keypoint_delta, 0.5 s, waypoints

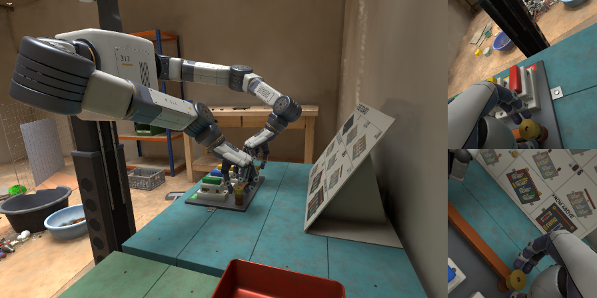R 30 278 634, -1 100 -1, 100 0 -9, 29, tips 15 24 125, 24 67 125, 6 69 125, -10 43 55, -22 42 51. L 101 279 819, 1 100 0, 100 -1 -7, 28, tips 16 -26 124, 25 -68 126, 6 -70 126, -10 -43 55, -22 -42 51. Base. Camera 1138, -1 25 97, 100 5 0

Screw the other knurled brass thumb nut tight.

R497501500506500467496500537t500501500i500502500m500501500r500499507l501498504 L501499502475501548520501450t500501500i499499500m500501500r500502506l501502505 B500500500
